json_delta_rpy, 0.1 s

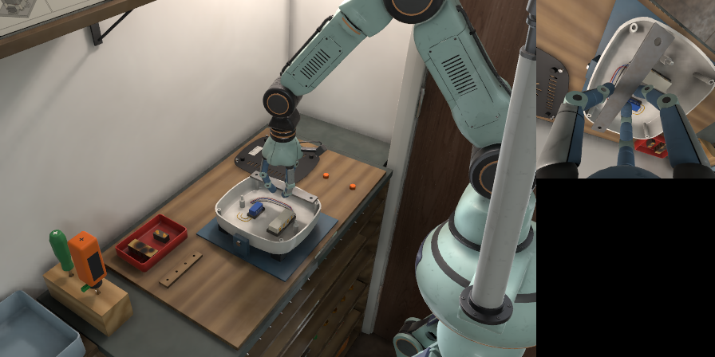R 430 98 125, 0 0 -100, 1 100 0, 28, tips 0 -26 149, 17 11 150, -17 11 150. Base. Camera -89 901 892, 45 -65 -61, -82 -57 0

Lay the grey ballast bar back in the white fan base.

{"arm": {"position": {"x": 2.6, "y": 14.3, "z": -2.5}, "grip": 0.10}}
